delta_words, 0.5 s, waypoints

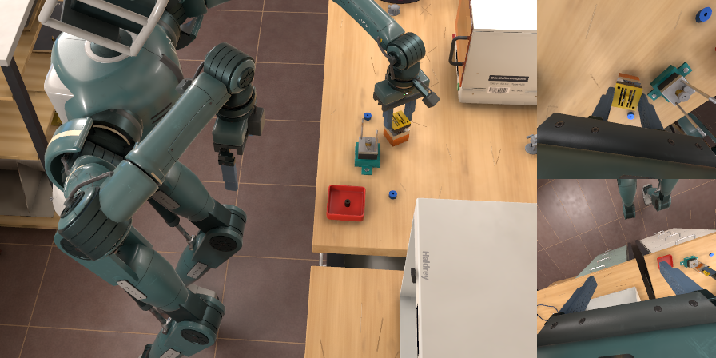R -95 1076 874, 0 100 0, 20 0 98, 110. L 229 1386 1219, 0 100 0, -91 0 -42, 41. Base. Camera 1448, -3 79 61, 100 4 0

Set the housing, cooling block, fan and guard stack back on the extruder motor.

R right 0 L down 2 near 1 close 10 B500500500
